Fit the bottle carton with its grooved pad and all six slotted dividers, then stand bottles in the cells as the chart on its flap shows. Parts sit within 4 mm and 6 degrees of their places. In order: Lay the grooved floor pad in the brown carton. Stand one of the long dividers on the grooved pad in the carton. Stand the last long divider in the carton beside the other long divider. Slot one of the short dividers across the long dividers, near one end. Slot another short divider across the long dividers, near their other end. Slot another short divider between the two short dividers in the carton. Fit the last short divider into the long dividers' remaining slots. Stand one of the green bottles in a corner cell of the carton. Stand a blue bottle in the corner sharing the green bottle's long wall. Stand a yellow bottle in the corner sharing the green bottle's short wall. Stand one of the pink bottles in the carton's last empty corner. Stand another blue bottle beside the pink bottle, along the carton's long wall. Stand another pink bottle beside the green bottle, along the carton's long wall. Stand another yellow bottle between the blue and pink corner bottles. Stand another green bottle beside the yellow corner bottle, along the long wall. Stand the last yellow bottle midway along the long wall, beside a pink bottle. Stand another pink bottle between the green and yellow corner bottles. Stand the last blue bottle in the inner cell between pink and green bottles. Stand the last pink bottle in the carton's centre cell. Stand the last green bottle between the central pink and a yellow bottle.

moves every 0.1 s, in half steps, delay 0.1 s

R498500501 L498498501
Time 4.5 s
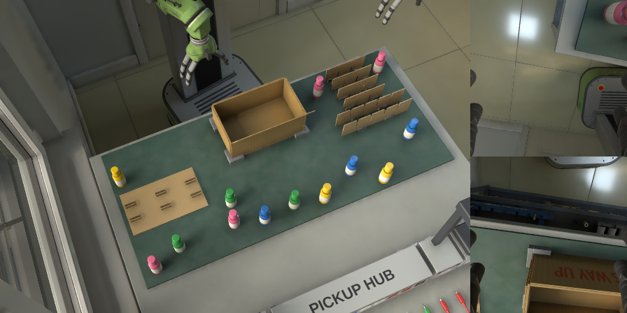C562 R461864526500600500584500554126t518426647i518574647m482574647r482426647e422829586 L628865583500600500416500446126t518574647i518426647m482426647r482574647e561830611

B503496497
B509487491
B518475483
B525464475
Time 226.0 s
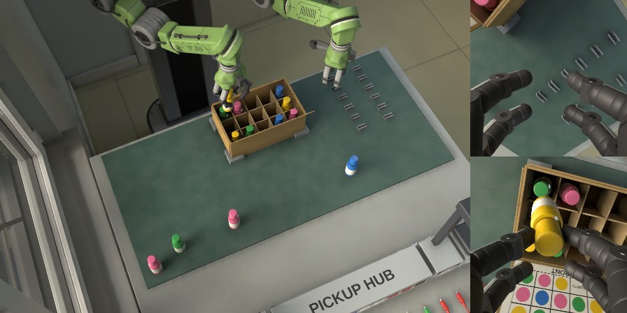C562 R487852491500600499580501561019t519483646i518518648m482523647r482476647e425818531 L565854506500600500538500592030t518523647i518477647m482476647r482524647e514812561

R571502547502498499500
R557504540
R538506526
R520504513
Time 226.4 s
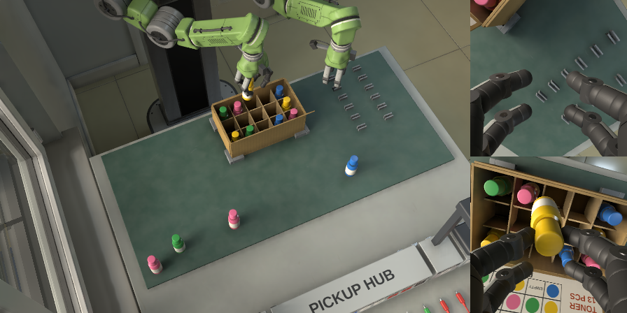C562 R502853501499600499579501561019t519483646i518518648m482523647r482476647e436818531 L565854506500600500538500592030t518523647i518477647m482476647r482524647e514812561

R505502507
Re491462504
R496498501
Re493460503
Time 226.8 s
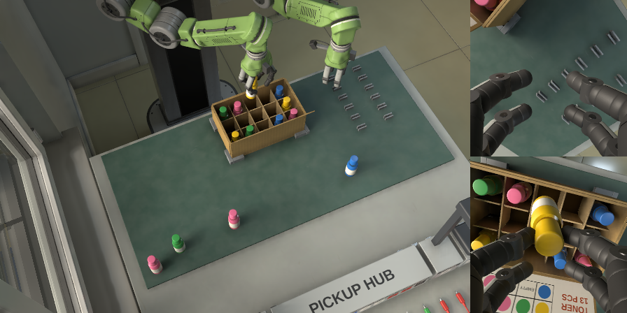C562 R504854502500600500579500561019t519483646i518518648m482523647r482476647e438819531 L565854506500600500538500592030t518523647i518477647m482476647r482524647e514812561

Re493460503
Re493460503
hold
R496498500
hold
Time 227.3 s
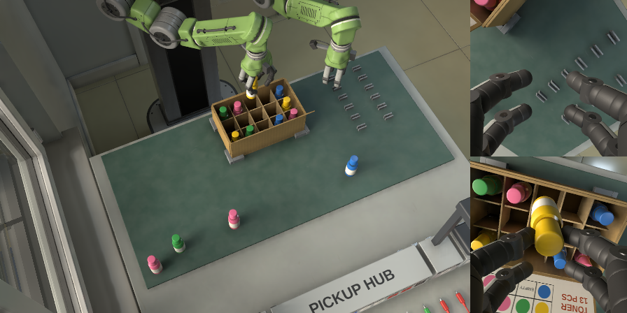C562 R504854502500600500579500561019t519483646i518518648m482523647r482476647e438819531 L565854506500600500538500592030t518523647i518477647m482476647r482524647e514812561

hold
hold
R496508500505502496500
R494520500508502493500
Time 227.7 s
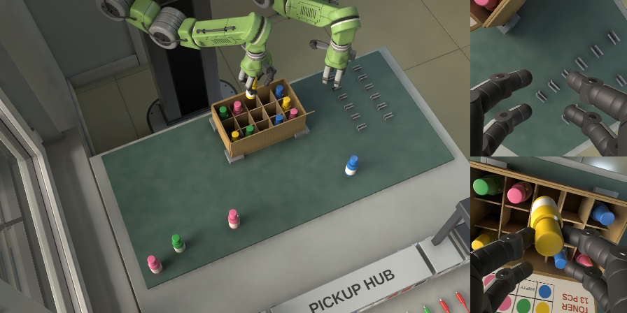C562 R504854502500600500579500561019t519483646i518518648m482523647r482476647e438819531 L565854506500600500538500592030t518523647i518477647m482476647r482524647e514812561

R493534499506500493500e487524499
R495546498504500494500e484520502
R496556500
R496560501
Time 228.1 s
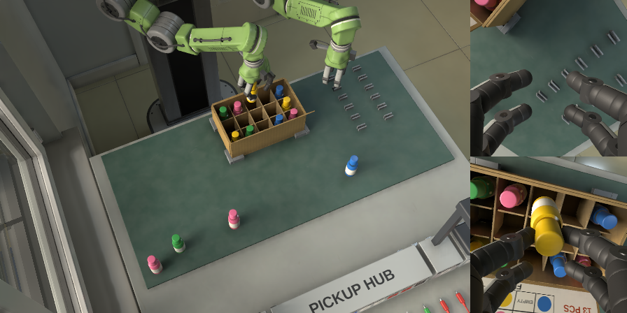C562 R503861501504600504579494561019t519483646i518518648m482523647r482476647e435824531 L565854506500600500538500592030t518523647i518477647m482476647r482524647e514812561

R499562503
R499562503
R496560501
R496552501
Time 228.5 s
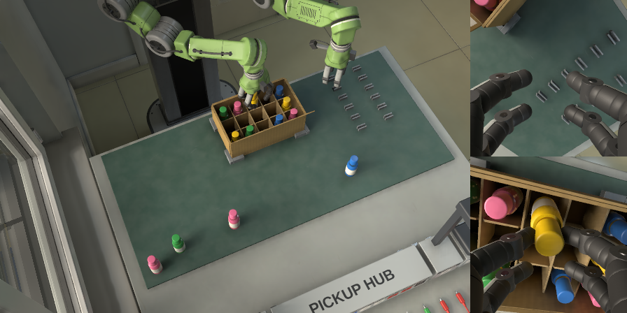C562 R503875502504600505579494560019t519483646i518518648m482523647r482476647e433830532 L565854506500600500538500592030t518523647i518477647m482476647r482524647e514812561

R496536501
R496522501
R496510501
hold
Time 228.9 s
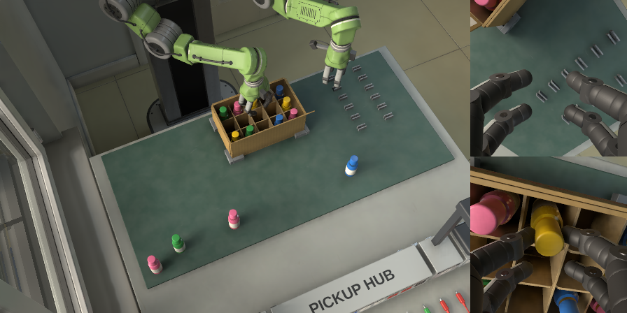C562 R503884502505600505579493560019t519483646i518518648m482523647r482476647e431832532 L565854506500600500538500592030t518523647i518477647m482476647r482524647e514812561

hold
hold
Rt500492500i500506500
Rt500487500i500508500
Rt500487499i500508500
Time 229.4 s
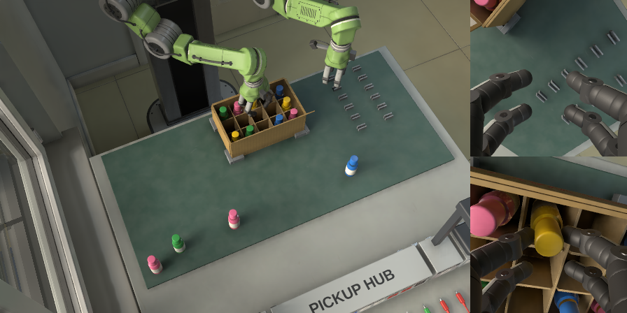C562 R503885502505600505579493560024t519479646i518519648m482523647r482476647e431832532 L565854506500600500538500592030t518523647i518477647m482476647r482524647e514812561

R498500501t500495500i500504500
Rt500504501i500499500
Rt500506501i500498499
Rt500505501i500498499
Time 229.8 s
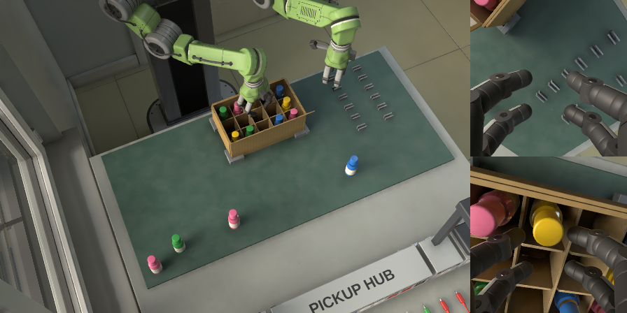C562 R503885502505600505579493560035t519473646i518524648m482523647r482476647e431833532 L565854506500600500538500592030t518523647i518477647m482476647r482524647e514812561

Rt500504500
Rt500502500
hold
hold
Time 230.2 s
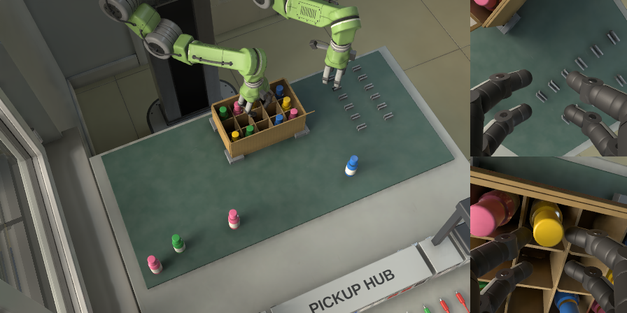C562 R503885502505600505579493560029t519478646i518523647m482523647r482476647e431833532 L565854506500600500538500592030t518523647i518477647m482476647r482524647e514812561

R496482501t500499500
R496460501
R498434501497500499500
R497414499
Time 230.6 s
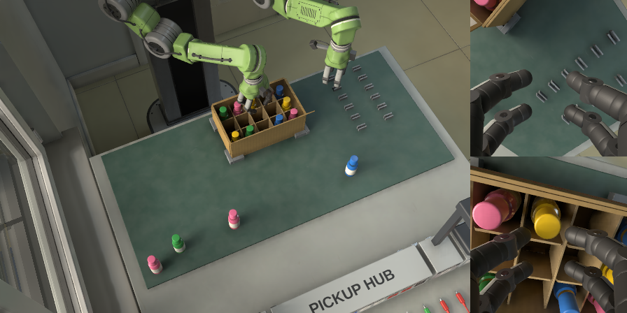C562 R503879502505600504579493560030t519477647i518523647m482523647r482476647e431832532 L565854506500600500538500592030t518523647i518477647m482476647r482524647e514812561

R496408491496500500500
R493416477493500499500
R489430451492500497500
R483442427494500496500
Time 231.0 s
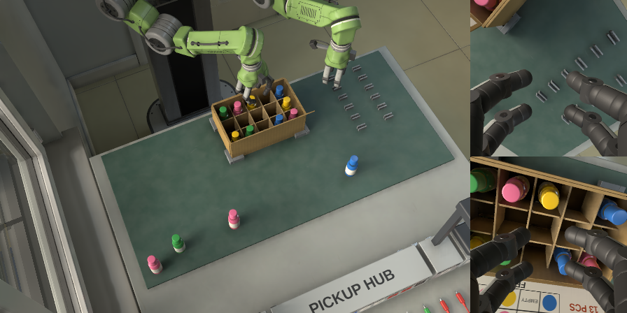C562 R503861498507600500579494561030t519477647i518523647m482523647r482476647e433826531 L565854506500600500538500592030t518523647i518477647m482476647r482524647e514812561

R479456411495500498500
R479468405493500499500
R479474405492500497500
R477476406492500497500
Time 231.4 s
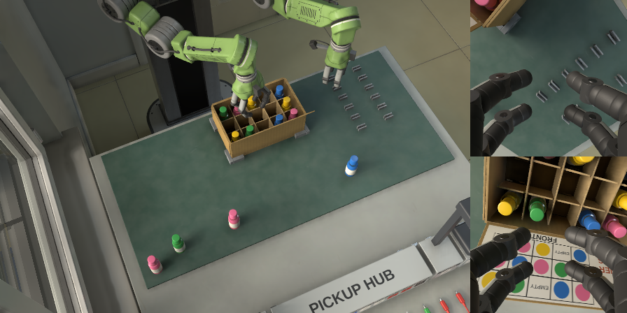C562 R499852478509599496579495561030t519477647i518523647m482523647r482476647e435820523 L565854506500600500538500592030t518523647i518477647m482476647r482524647e514812561

R476480404492500497500
R475484405492500497500
R470490404490500496500
R467494403490502496500
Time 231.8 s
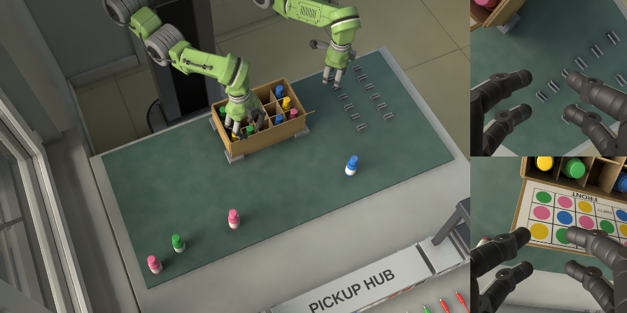C562 R495848456512599491579496561030t519477647i518523647m482523647r482476647e437816513 L565854506500600500538500592030t518523647i518477647m482476647r482524647e514812561

R466502406490502496500 L496498501
R464510406489500494500
R469514407489500494500
R475516406487500494500
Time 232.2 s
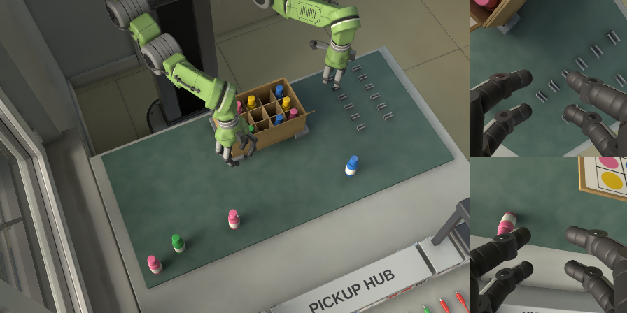C562 R489850434515598484579497561030t519477647i518523647m482523647r482476647e435815503 L565854506500600500538500592030t518523647i518477647m482476647r482524647e514812561

R480518407487500494500
R481518411487502494500
R486514422489502494500
R490512437491500495500
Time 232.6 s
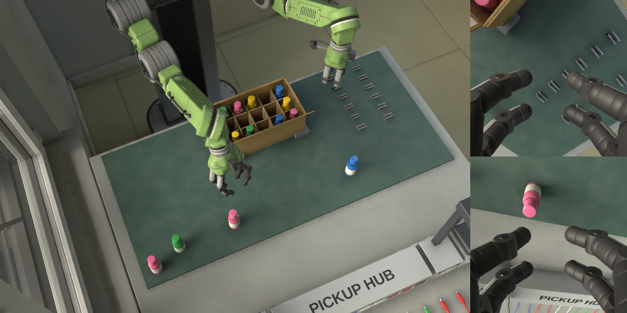C562 R485854413519595477579499561030t519477647i518523647m482523647r482476647e434811494 L565854506500600500538500592030t518523647i518477647m482476647r482524647e514812561

R492508460492500497500
R495506478
R497502493
R498498501
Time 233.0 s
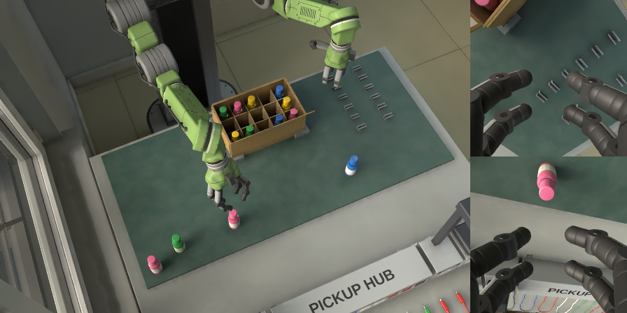C562 R484856405520594473579500561030t519477647i518523647m482523647r482476647e433808489 L565853506500600500538500592030t518523647i518477647m482476647r482524647e514812561

hold
hold
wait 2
R498502501 L498502501
R498514501e501510497 L498514501e503514497
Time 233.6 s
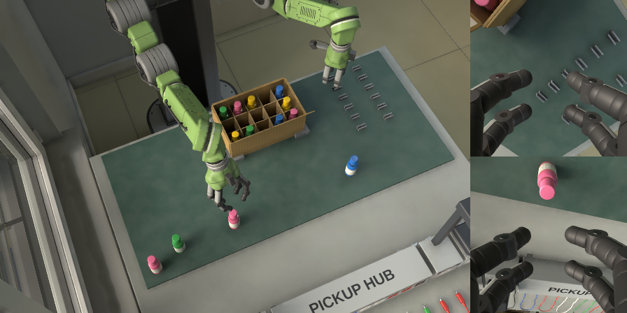C562 R484856405520594473579500561030t519477647i518523647m482523647r482476647e433808489 L565854506500600500538500592030t518523647i518477647m482476647r482524647e514812561

R499530503e501530497 L497530503e503530497
R499544503e499542498 L497544503e501544497
R499550503e499544498 L498552501e503550497
R499552503e499544498 L498552501e503550497
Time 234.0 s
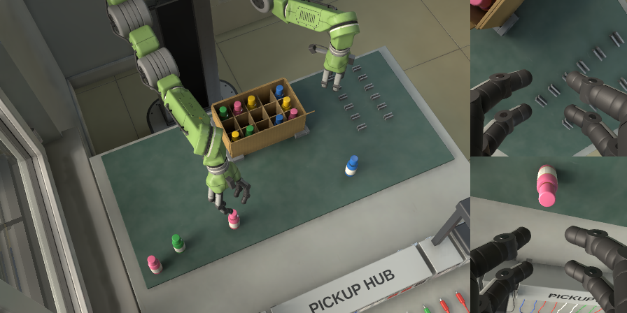C562 R484862405520594473579500561030t519477647i518523647m482523647r482476647e433813488 L565860507500600500538500592030t518523647i518477647m482476647r482524647e514818561

R497548503e499544498 L498546501e503546497
R496538501e501540497 L499538503e503542497
R496528501e500536496 L499528503e504536494
R499512503e500522496 L496514501
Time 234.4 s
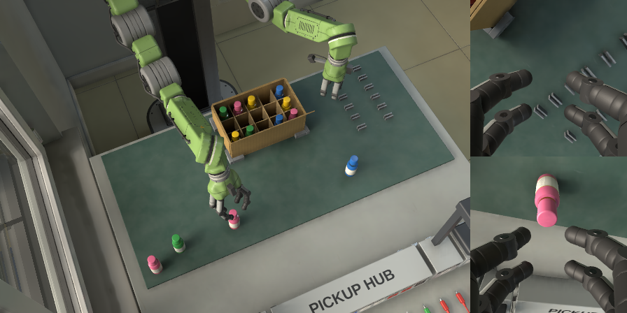C562 R484873405520594473579500561030t519477647i518523647m482523647r482476647e433824489 L565871506500600500538500592030t518523647i518477647m482476647r482524647e514828561

Re501504497 L496502501
hold
hold
hold
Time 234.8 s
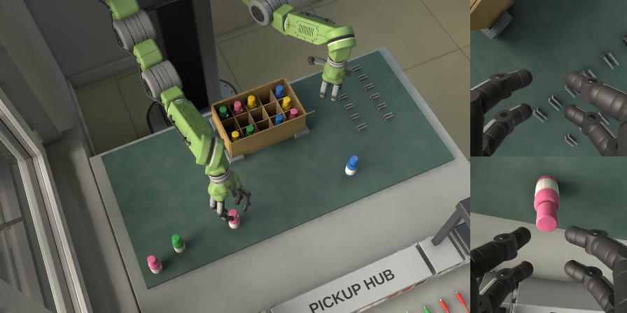C562 R484875405521594473579500561030t519477647i518523647m482523647r482476647e433827489 L565873506500600500538500592030t518523647i518477647m482476647r482524647e514831561

R499512498i500501500
R502524495
R504534494
R504536494499500498500
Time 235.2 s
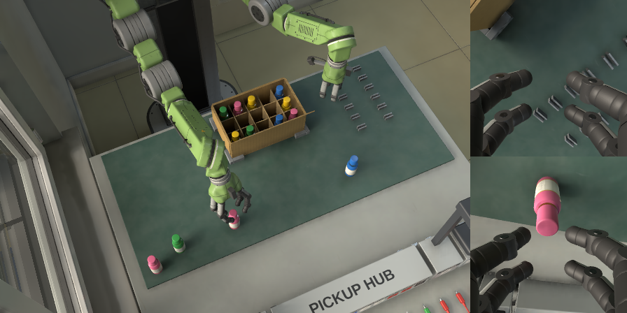C562 R485878404520594473579500561031t519477647i518523647m482523647r482476647e434826488 L565873506500600500538500592030t518523647i518477647m482476647r482524647e514831561

R501530497
R499516498
R498508501
hold
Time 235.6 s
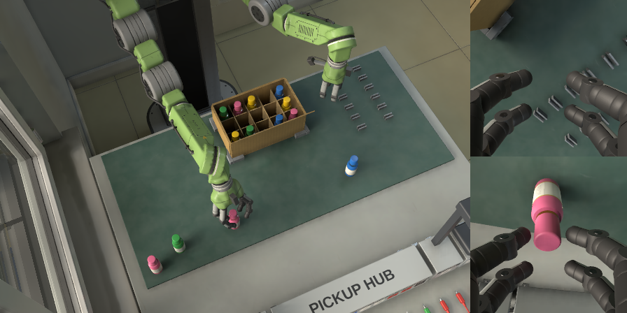C562 R486884402521594473579500561031t519477647i518524647m482523647r482476647e434826487 L565873506500600500538500592030t518523647i518477647m482476647r482524647e514831561

hold
hold
Rt500505500i500492500
hold
R499498503i500492500
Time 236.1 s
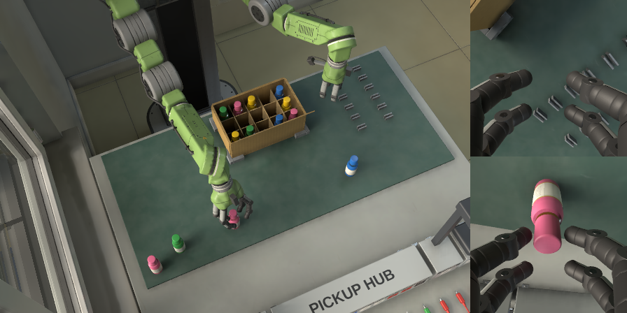C562 R486885402521594473579500561025t519479647i518520647m482523647r482476647e434826487 L565873506500600500538500592030t518523647i518477647m482476647r482524647e514831561

Rt500502500
Rt499503500i500493499
Rt499505500i500491498
Rt499507499i500489497
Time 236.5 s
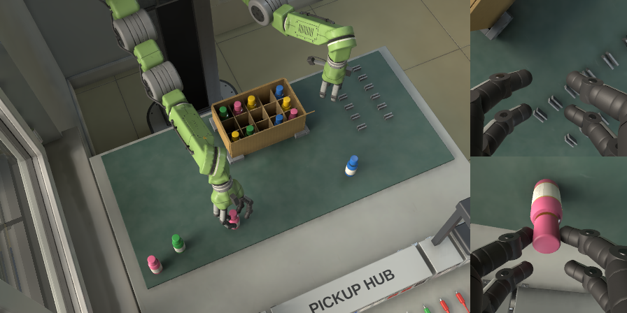C562 R486884403521594473579500561020t518480647i518517648m482523647r482476647e434826487 L565873506500600500538500592030t518523647i518477647m482476647r482524647e514831561

Rt500508498i500489496
Rt501509496
Rt501509495
hold
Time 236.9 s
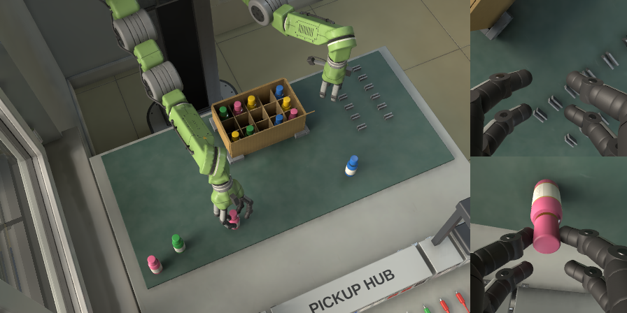C562 R486884403521594473579500561019t518482647i518516648m482523647r482476647e434826487 L565873506500600500538500592030t518523647i518477647m482476647r482524647e514831561

hold
R498488501
R498478501
R497464503
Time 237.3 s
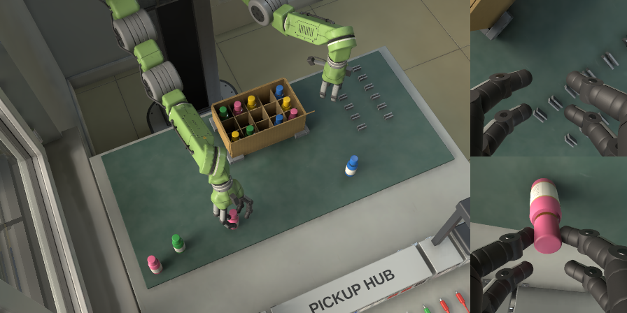C562 R486883402521594473579500561018t519482646i518517648m482523647r482476647e434826487 L565873506500600500538500592030t518523647i518477647m482476647r482524647e514831561

R497458508500498500500
R494454522500494500500
R489452537501490502500
R484450556503488501500
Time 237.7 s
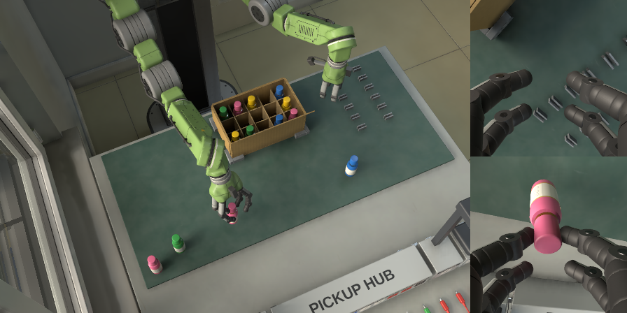C562 R485874405522594473578500563018t519482646i518517648m482523647r482476647e434826488 L565873506500600500538500592030t518523647i518477647m482476647r482524647e514831561

R481442570503484501500
R480442579503480501500
R482444585503478503500
R484450588503476503500
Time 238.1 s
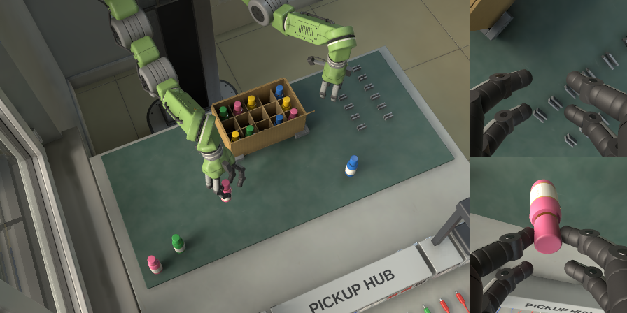C562 R481862421524594477569500573018t519482646i518517648m482523647r482476647e430832496 L564873506500600500538500592030t518523647i518477647m482476647r482524647e514831561

R486454590503472503500
R487458591504470505500
R491462594504470505500
R496468597503470503500
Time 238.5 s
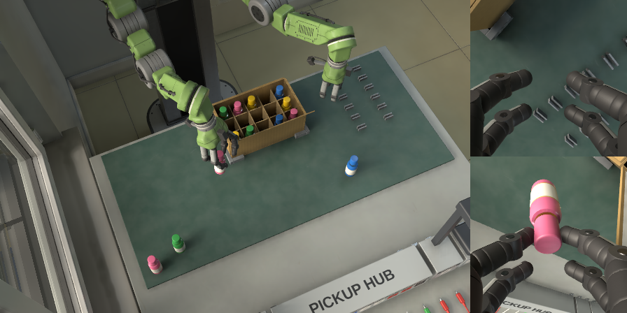C562 R478853440526595483553501585018t519482646i518517648m482523647r482476647e427834505 L565873506500600500538500592030t518523647i518477647m482476647r482524647e514831561

R498474598503468503500
R505482599504470505500
R514492600504472505500
R524504596504474505500
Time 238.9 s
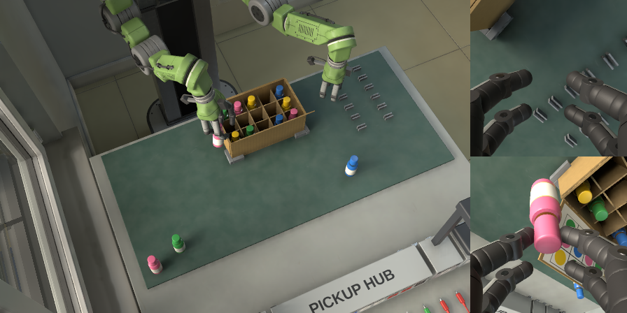C562 R478848462527596490533501594018t519482646i518517648m482523647r482476647e423832517 L564873506500600500538500592030t518523647i518477647m482476647r482524647e514831561

R531512589503476503500
R531516576503480501500
R524514559503486501500
R514510540501490502500
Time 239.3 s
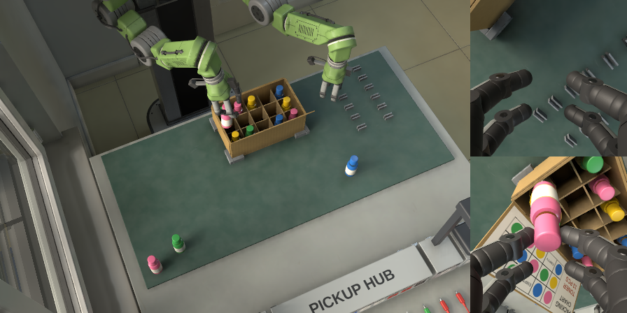C562 R485850480526596495517500599018t519482646i518517648m482523647r482476647e422833526 L565873506500600500538500592030t518523647i518477647m482476647r482524647e514831561

R508504525501494502500
R501502513
R498500505
hold
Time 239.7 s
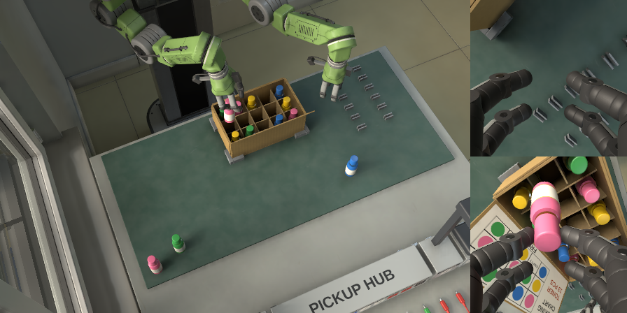C562 R486852484525597497514500599018t519482646i518517648m482523647r482476647e422834529 L565873506500600500538500592030t518523647i518477647m482476647r482524647e514831561

Re483466516
hold
hold
R498510501504500500500
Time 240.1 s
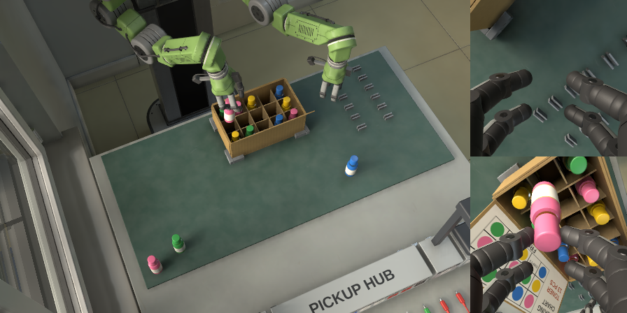C562 R486852484525597497514500599018t519482646i518517648m482523647r482476647e422834529 L565873506500600500538500592030t518523647i518477647m482476647r482524647e514831561

R499522498508498503500
R499540498e497510499
R498554501503500501500e489520509
R497558503
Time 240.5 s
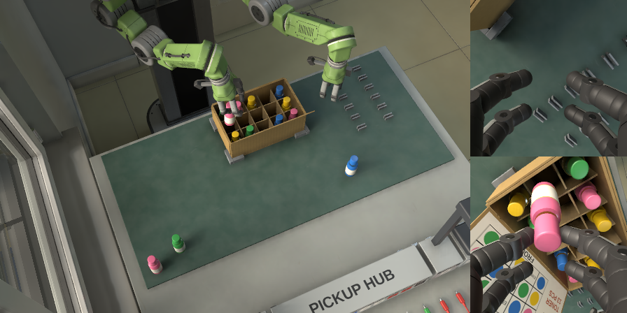C562 R487859484524597501513496599018t519482646i518517648m482523647r482476647e422835528 L565873506500600500538500592030t518523647i518477647m482476647r482524647e514831561

R496558501
R498558501
R498560501
R498554501
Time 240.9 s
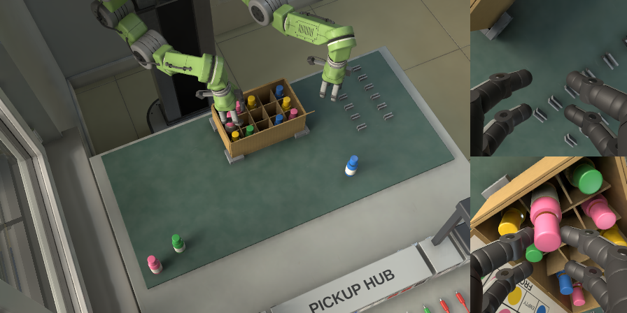C562 R486872484524597501513496599018t519482646i518517648m482523647r482476647e420842530 L564873506500600500538500593030t518523647i518477647m482476647r482524647e514831561

R498548501
R497534503
R497520503
hold
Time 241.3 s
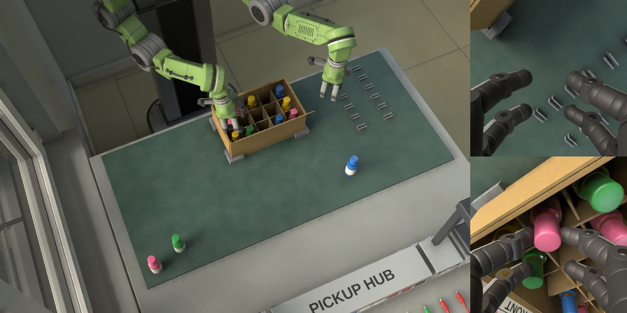C562 R487881484524597501513496599018t519482646i518517648m482523647r482476647e418847532 L565873506500600500538500592030t518523647i518477647m482476647r482524647e514831561

R498500501
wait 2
Rt500496500i500506500
Rt500493500i500508500
Rt500491500
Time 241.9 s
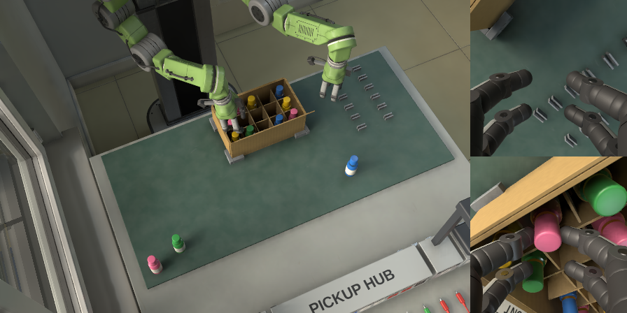C562 R486882484524597501513496599020t519482646i518518648m482523647r482476647e418848532 L565873506500600500538500592030t518523647i518477647m482476647r482524647e514831561

Rt500496500i500505500
Rt500501500i500501499
Rt500503501i500499499
hold
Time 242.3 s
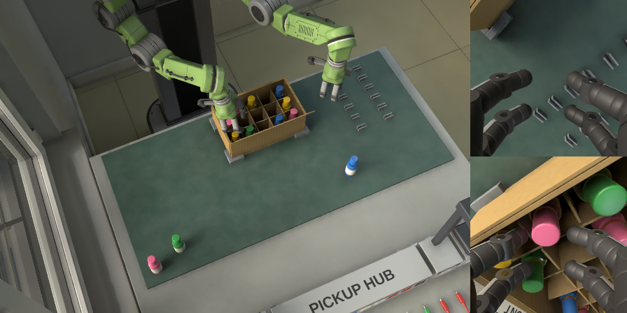C562 R486882484524597501513496599034t519475646i518525647m482523647r482476647e418848532 L565873506500600500538500592030t518523647i518477647m482476647r482524647e514831561

hold
Ri500499500
hold
hold
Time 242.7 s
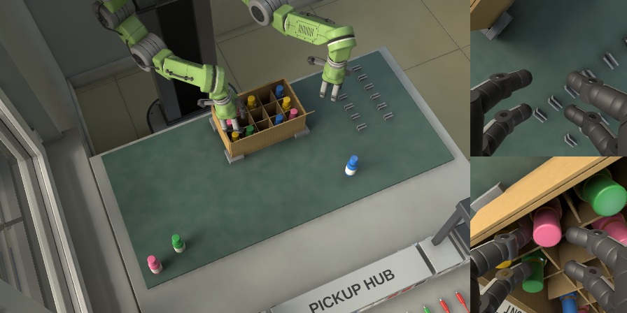C562 R486882484524597501513496599030t519477647i518523647m482523647r482476647e418848532 L565873506500600500538500592030t518523647i518477647m482476647r482524647e514831561

hold
R498482501 L501498487499506498500
R498464501 L505498470498512494500
R498454501499502498500 L511500446496522491500
R495452498499506498500 L514502428494528490500
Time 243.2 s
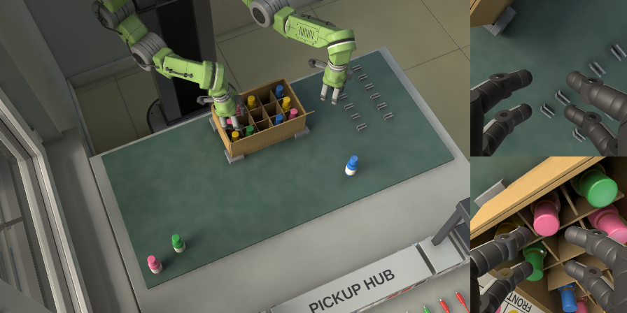C562 R487877484524597501513496599030t519477647i518523647m482523647r482476647e418846531 L566873502503600499544500590030t518523647i518477647m482476647r482524647e515831559

R481456480499512498500 L516502416491532489500
R466462460499520498500 L517502413490534487500
R453466441499528496500 L515502414488534487500
R443470428498534494500 L514502417487534488500
